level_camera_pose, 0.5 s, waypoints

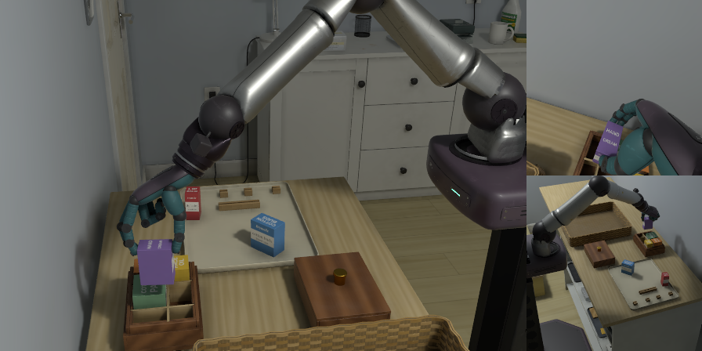R -176 543 831, 1 93 -36, -100 0 -3, 50, tips 15 13 124, 23 78 125, 7 79 125, -10 42 56, -22 41 51. Base. Camera 725, 0 45 90, 100 0 0
R456636458501593464400500497050t500500500i500500500m500500500r500500500l500500500 B500500500

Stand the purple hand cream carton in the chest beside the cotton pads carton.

R452648453505593463401499486036t500512499i500494500m500494499r500499500l501499500
